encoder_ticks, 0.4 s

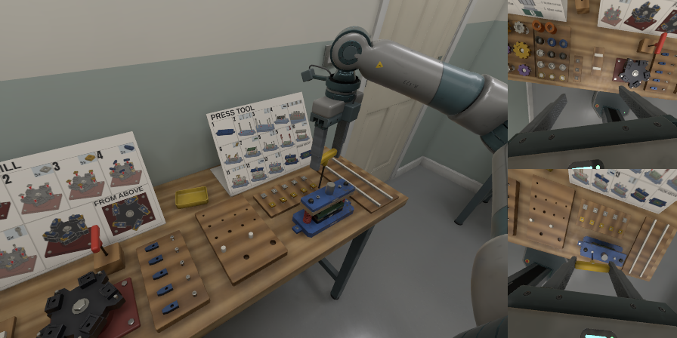R joints 97 65 -77 110 -80 107 -150, 521 -404 1068, 0 0 -100, 29 -96 0, 77. L joints 113 75 -81 127 -65 111 -99, 391 402 1125, 0 0 -100, 41 -91 0, 128. Torso joints 678. Base. Camera 134 -34 1417, 73 -31 -61, -39 -92 0
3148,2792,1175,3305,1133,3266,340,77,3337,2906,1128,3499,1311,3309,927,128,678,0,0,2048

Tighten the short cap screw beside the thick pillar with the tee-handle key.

3113,2808,1167,3325,1109,3233,338,67,3337,2906,1128,3498,1310,3309,926,128,678,0,0,2048
